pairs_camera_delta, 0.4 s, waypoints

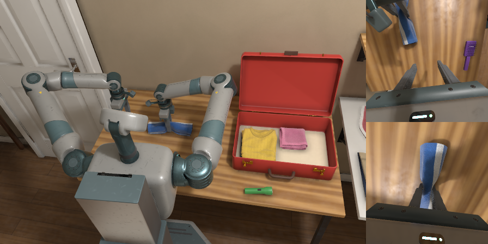R -75 30 1746, 12 69 71, 14 -72 68, 26. L -299 -14 1648, 11 69 72, -18 72 -67, 70. Base. Camera 2050, -11 -69 -72

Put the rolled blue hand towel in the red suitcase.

R: position x=+0 y=-2 z=-2 grip=-10 | L: position x=+0 y=+0 z=+0
